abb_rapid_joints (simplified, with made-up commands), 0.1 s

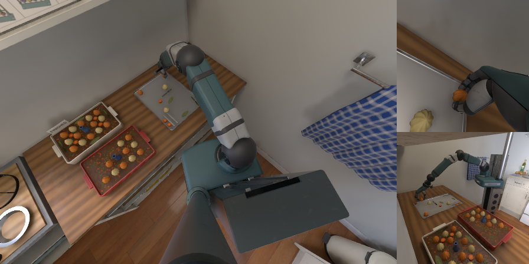R joints -15 64 67 11 2, 761 211 53, 1 2 -100, 97 24 1, 29, tips 15 25 124, 21 68 125, 4 70 125. Torso joints 644. Base. Camera -6 159 790, 35 -9 -93, -25 -97 0
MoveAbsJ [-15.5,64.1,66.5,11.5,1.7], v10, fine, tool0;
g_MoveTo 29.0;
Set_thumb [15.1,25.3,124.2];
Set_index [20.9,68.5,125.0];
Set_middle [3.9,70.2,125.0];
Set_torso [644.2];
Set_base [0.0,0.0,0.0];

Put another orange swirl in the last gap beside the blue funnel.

MoveAbsJ [-15.5,63.0,66.9,12.4,1.7], v80, fine, tool0;
g_MoveTo 13.9;
Set_thumb [16.1,36.1,121.6];
Set_index [20.4,61.6,123.4];
Set_middle [3.9,65.5,124.2];
